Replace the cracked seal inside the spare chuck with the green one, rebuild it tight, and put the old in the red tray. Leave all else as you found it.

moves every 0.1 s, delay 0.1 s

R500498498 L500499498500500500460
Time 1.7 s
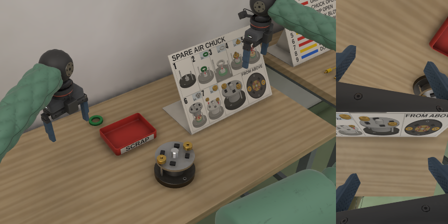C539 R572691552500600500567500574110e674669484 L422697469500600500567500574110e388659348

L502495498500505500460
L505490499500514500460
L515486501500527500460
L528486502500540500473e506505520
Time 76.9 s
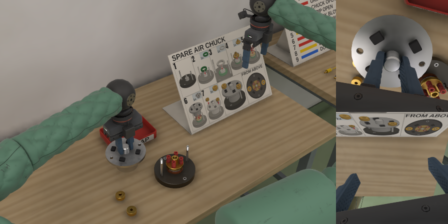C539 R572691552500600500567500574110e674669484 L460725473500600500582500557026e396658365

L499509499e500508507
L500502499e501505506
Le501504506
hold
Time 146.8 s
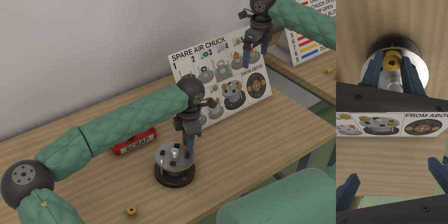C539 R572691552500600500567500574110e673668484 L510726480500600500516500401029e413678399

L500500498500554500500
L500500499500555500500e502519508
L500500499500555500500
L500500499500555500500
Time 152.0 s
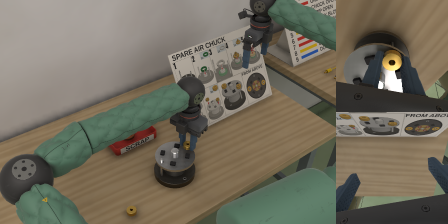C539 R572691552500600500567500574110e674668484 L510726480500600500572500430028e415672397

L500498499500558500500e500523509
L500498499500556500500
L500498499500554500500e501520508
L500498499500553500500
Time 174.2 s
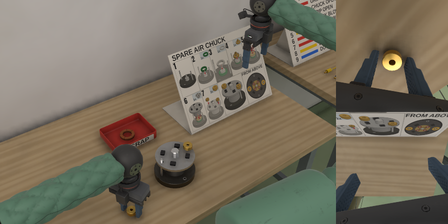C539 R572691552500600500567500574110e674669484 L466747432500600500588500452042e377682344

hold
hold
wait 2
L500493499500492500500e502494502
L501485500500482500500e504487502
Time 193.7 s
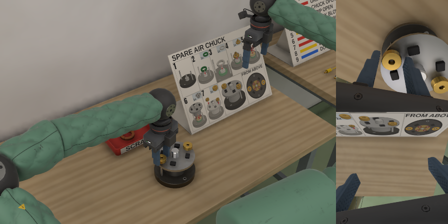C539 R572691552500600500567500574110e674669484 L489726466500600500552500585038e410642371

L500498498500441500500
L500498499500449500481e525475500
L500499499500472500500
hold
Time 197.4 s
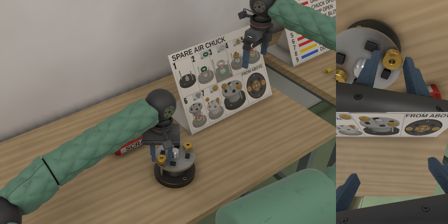C539 R572691552500600500567500574110e674669484 L489726466500600501400500494037e396692383

L500499499500449499500e503488500
L500499499500446500500
L500498499500444500500e504484499
L500498498500445500500
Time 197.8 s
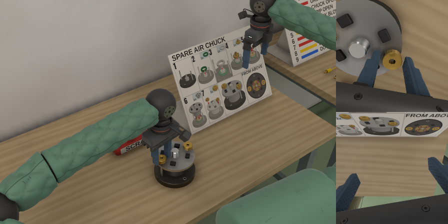C539 R572691552500600500567500574110e674669484 L489727466500600500434500425037e396685382

L500498498500445500500e505482499
L500499499500444500500
L500498499500443500500e506481499
L500498498500443500500
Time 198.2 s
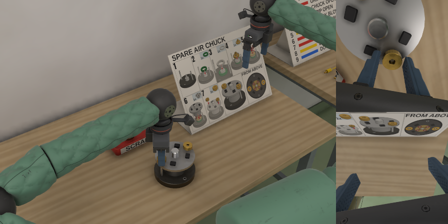C539 R572691552500600500567500574110e674669484 L489727466500600500512500401037e397677380

L500497498500443500500e506481498
L500498499501444500500
L500498499501444500500e508480498
L500499498500444500500
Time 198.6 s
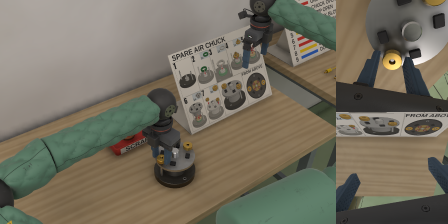C539 R572691552500600500567500574110e674669484 L489726466500600500583500444037e399667377

L500498498500443500500e511477498
L500498499500444500500
L500498499500444500500e512477498
L500499498500443500500
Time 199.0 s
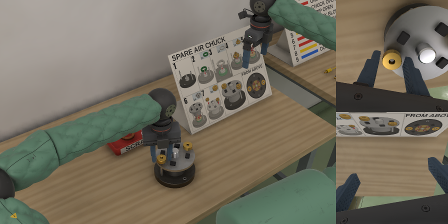C539 R572691552500600500567500574110e674669484 L489726466500600499597500525037e403656374

L501498498501442500500e516473498
L501498499501441500500
L500498499500441500500e521471498
L500499499500441500500
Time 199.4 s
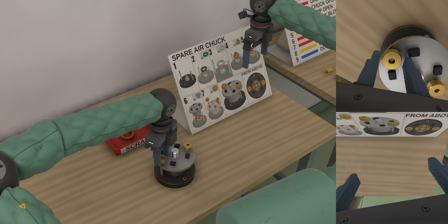C539 R572691552500600500567500574110e674668484 L489726466500600500542500591037e409643371

L500498498501441500500e524471498
L500498498501447500482
L500498498500471500500
L500498499500491500500
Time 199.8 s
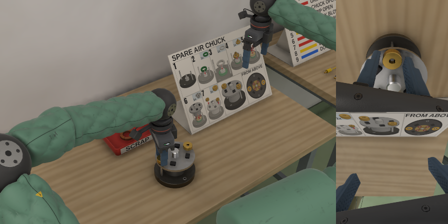C539 R572691552500600500567500574110e674668484 L489726466500600500465500594030e419630368

hold
hold
hold
L500499499500521500500e492515508
L500499499500543500500
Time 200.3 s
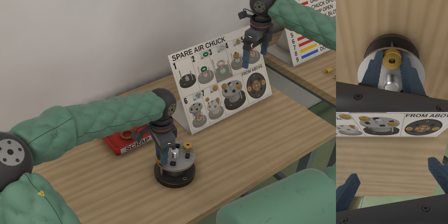C539 R572691552500600500567500574110e673668484 L489726466500600500462500593029e420629368

L500499499500553499500e478534512
L500499499500558499500
L500499499500559500500e480536513
L500499499500558500500
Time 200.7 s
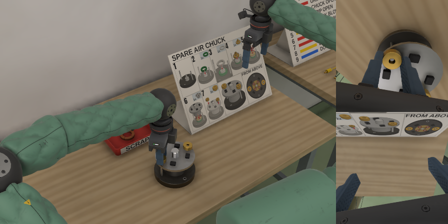C539 R572691552500600500567500574110e673668484 L489726466500600500545500589029e409644371

L500499499500559499500e485534512
L500499499500559499500
L500499499500559500500e488533512
L500499499500555500500
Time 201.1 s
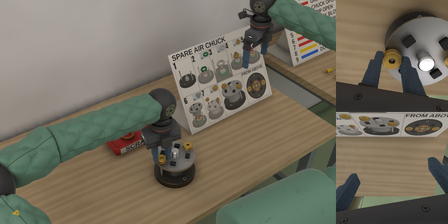C539 R572691552500600500567500574110e674669484 L489726466500600500595500531029e404654374

L500499499500556499500e492530511
L500499499500555499500
L500499499500555499500e494528510
L501499499500555499500
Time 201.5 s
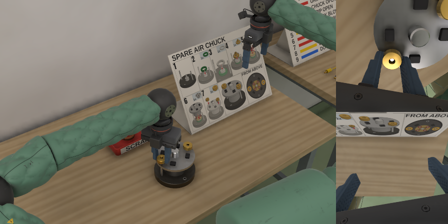C539 R572691552500600500567500574110e674669484 L489726466499600500586500450029e400665376

L501499499500556499500e496526510
L501499499500556499500
L501499499500557499500e498525510
L501499499500556500500
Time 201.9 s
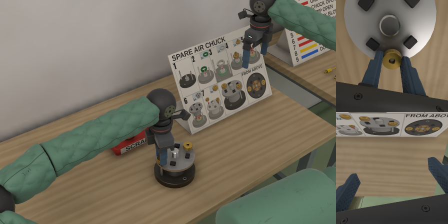C539 R572691552500600500567500574110e674669484 L489726466500600500510500401029e397677379

L501499499500556500500
L501499499500556499500e499522508
L501499499500555499500
L501499499500555500500
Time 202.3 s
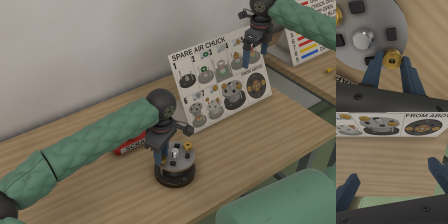C539 R572691552500600500567500574110e674669484 L489726466500600500440500420029e396684381

L501499499500549500500e501519508
L501499498500540500500
L501499498500533500500
L500499499500531500500e501511505
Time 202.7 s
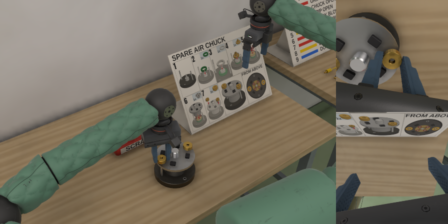C539 R572691552500600500567500574110e674669484 L489726466500600500402500479029e396690383

L500499499500531499500
L500499499501530499500
L500499499501524500500
L500499499500513500500
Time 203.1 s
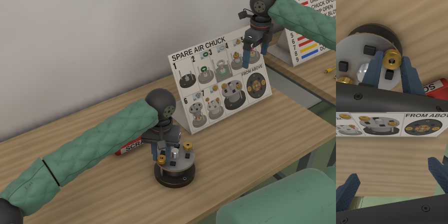C539 R572691552500600500567500574110e674669484 L489726466500600500403500524029e396695384

hold
L500499498500502500500
hold
L500499498500502500513
hold
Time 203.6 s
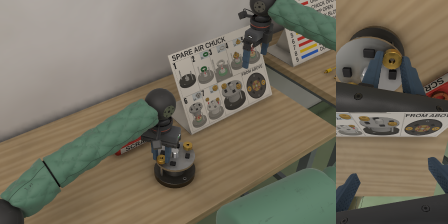C539 R572691552500600500567500574110e674668484 L489726466500600500406500534029e396696384

hold
hold
L501495499e503497503
L501488499
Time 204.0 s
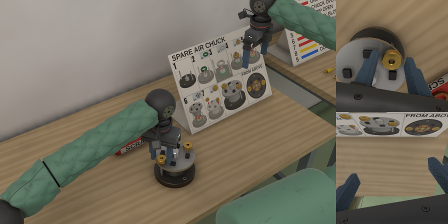C539 R572691552500600500567500574110e674669484 L489727466500600500406500535042e396696384

L502481500500493500500
L506474503500478500500
L514474508500464500500e516476513
L526479517500455500500e525471521
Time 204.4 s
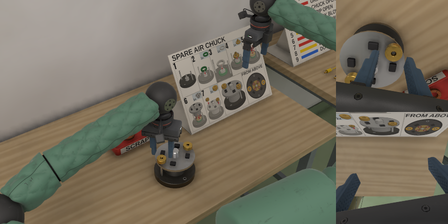C539 R572691552500600500567500574110e674669484 L490719467500600500402500521042e398690385

L536486523500451500500e532472527
L537494524501452501500
L531502520501457501500
L521509513501463500500e520494517
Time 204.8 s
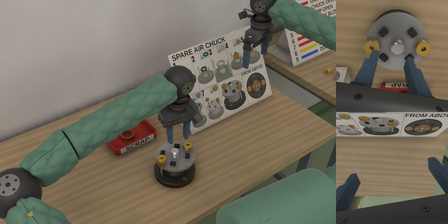C539 R572691552500600500567500574110e674669484 L504714476500600500412500453042e409677394

L511517506501469499500e511499510
L504522501500474500500
L501522499500480500500
L500516499
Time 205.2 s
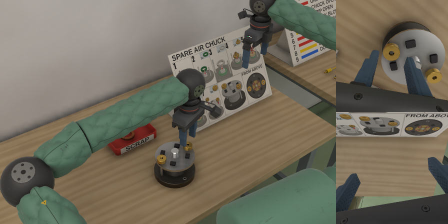C539 R572691552500600500567500574110e673668484 L510721480500600500445499417042e414675398

L500509499500498500477
hold
hold
hold
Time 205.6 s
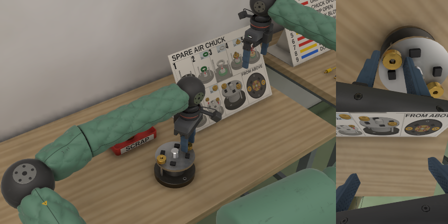C539 R572691552500600500567500574110e674668484 L510726480500600499452499412029e414677399

hold
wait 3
L500498499501511500500
L500498499501523500500e501510505
L500498499501528499500
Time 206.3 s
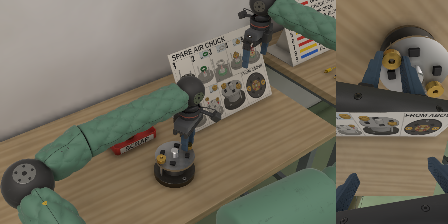C539 R572691552500600500567500574110e673668484 L510726480500600500447499415028e414678399

L500498499500529499500
L500498499500529500500e503510506
L501498498501528500500
L501498498501518500500
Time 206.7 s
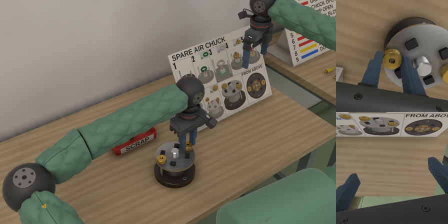C539 R572691552500600500567500574110e674668484 L510726480500600500418500443030e413682400

hold
hold
hold
L500498499500514500500
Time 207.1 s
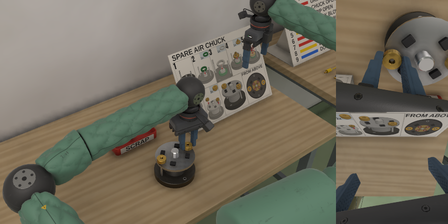C539 R572691552500600500567500574110e674668484 L510726480500600500410500457029e413683400

L500498499500525500500
L500498498500519500500
hold
hold
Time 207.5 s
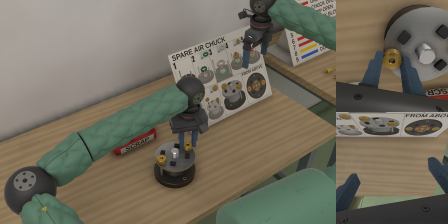C539 R572691552500600500567500574110e674668484 L510726480500600500402500479029e413686401

L500499498500502500513
hold
hold
hold
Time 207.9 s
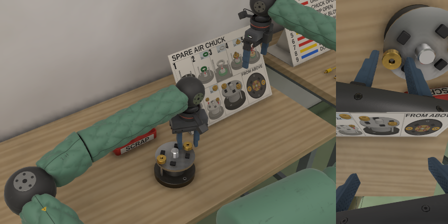C539 R572691552500600500567500574110e674668484 L510726480500600500402500480042e413686401

L501497499
L501491499
L500483498500500500518e504491501
L497469495
L494458490
